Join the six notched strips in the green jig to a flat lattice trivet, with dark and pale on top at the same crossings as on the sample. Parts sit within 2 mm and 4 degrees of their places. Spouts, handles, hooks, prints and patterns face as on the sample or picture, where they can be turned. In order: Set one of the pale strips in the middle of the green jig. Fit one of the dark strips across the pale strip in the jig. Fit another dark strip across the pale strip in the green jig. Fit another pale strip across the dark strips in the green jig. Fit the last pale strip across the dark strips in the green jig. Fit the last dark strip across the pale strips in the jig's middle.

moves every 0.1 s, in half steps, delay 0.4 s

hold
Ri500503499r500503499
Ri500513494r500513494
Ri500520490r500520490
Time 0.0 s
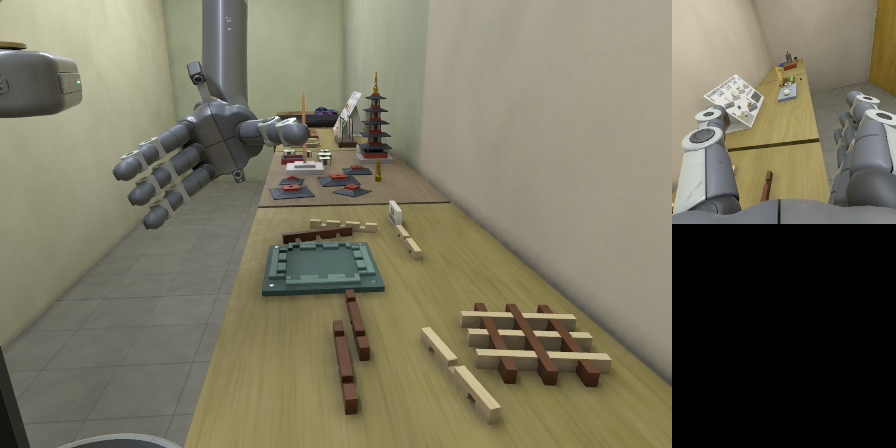C519 R466522372520507402407533483152t500408676i530590678m500590678r470590678e446421462

Ri500527483r500527483
Ri500521485r500521485
Ri500513490r500513490
Ri500507494r500507494
hold
Rt500501500m500499500
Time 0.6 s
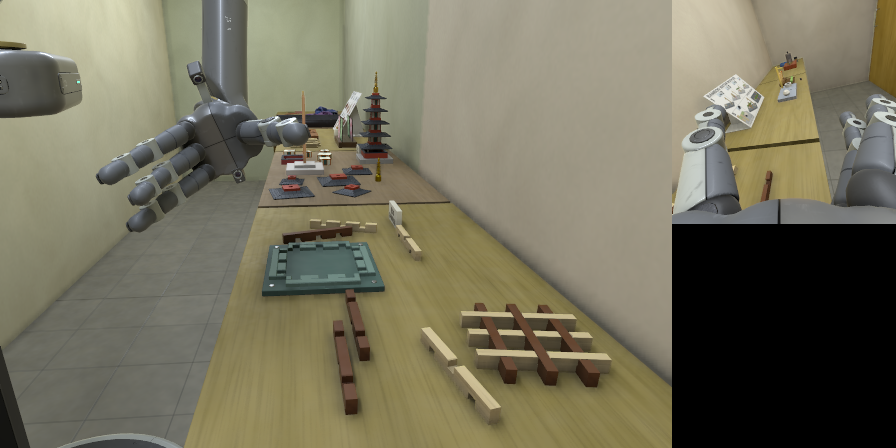C519 R466522372520507402407533483152t500407676i530615665m500590678r470615665e446421462

R501502508502498500500t500509500m500491500
R503504520504494502500t500512500m500488500
R507508536506490506500t500511499m500489499
R510512551509488507500t500509499m500490499
R515514565511484507500t500507500m500489500
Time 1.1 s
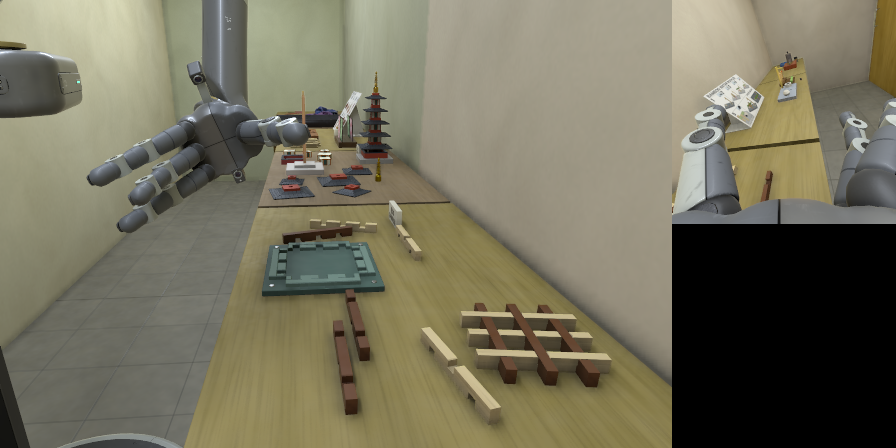C519 R466522372520507402407533483152t500408676i530625657m500589678r470625657e446421462

R518516579511480509500t500507500m500488500
R516518585513478511500t500507500m500488500
R519520591515476511500t500507500m500488500
R521522593513476513500t500508500m500488500e474478506
R521520593513476513500t500508499m500488500
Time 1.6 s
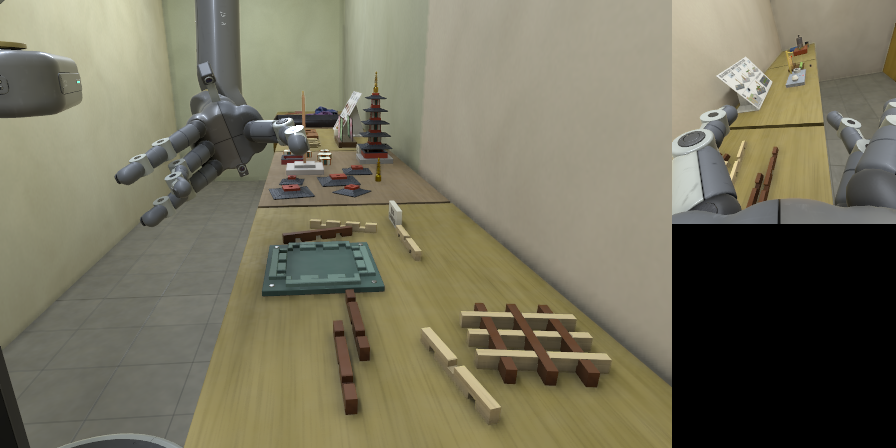C519 R469525386531516406408530475122t500424676i530625657m500569678r470625657e440417465

R523520595513476515500t500509499m500488500
R521522593513476515500t500509500m500488500
R521522593513476515500t500510500m500488500
R521520593511476515500t500510500m500488500
R521520593511474515500t500510500m500488500
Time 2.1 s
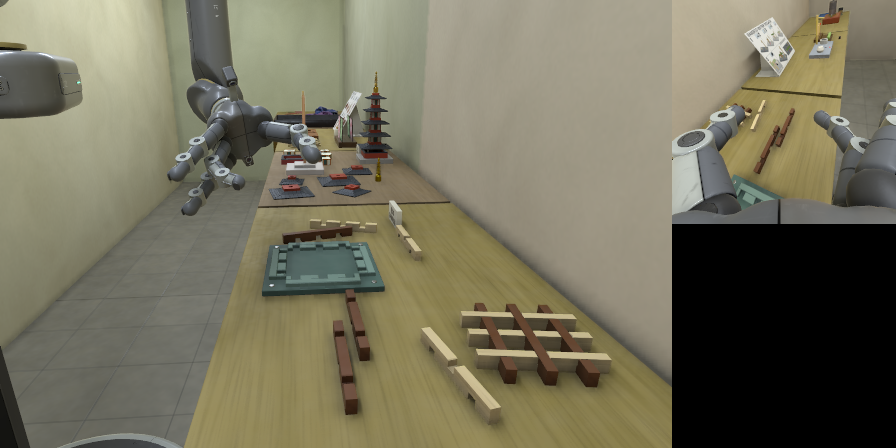C519 R475531412548532418412523457092t500435676i530625657m500551678r470625657e432411468

R521522593509474517500t500511500m500488500
R521522593509476517500t500512500m500489500
R523520593509476517500t500512500m500495500e504496494
R523520593509474517500t500512500m500496500e508498493
R523522593507474518500t500512500e508502495
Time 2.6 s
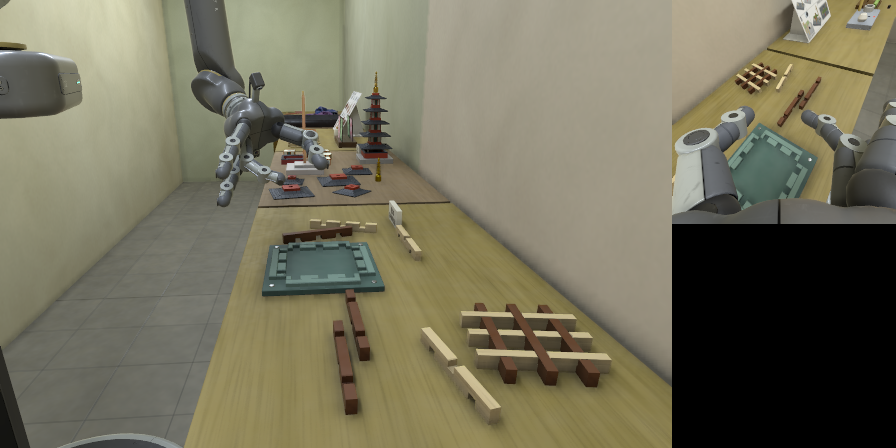C519 R481537439559548435422516440061t500448676i530625657m500533678r470625657e427408470

R523522593507476518500t500512500
R523520593505476520500t500502499m500496499
R523520593505474520500t500508497i500495504m500485495r500495504
R523522593505474518500t500502500i500500501m500499500r500500501
R523524593503476518500t500508498i500497502m500492497r500497502
